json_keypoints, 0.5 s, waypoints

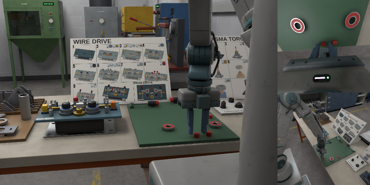R 415 22 36, -1 0 -100, -4 -100 0, 30. Base. Camera -304 320 358, 95 -17 -27, -17 -98 -1
{"arm": {"points": [415.8, 21.7, 155.5, 415.8, 46.5, 35.5, 413.9, -3.3, 35.6]}, "base": [0.0, 0.0, 0.000]}

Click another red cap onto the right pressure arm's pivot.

{"arm": {"points": [415.9, 21.9, 146.8, 415.8, 35.8, 26.8, 414.7, 7.9, 26.8]}}
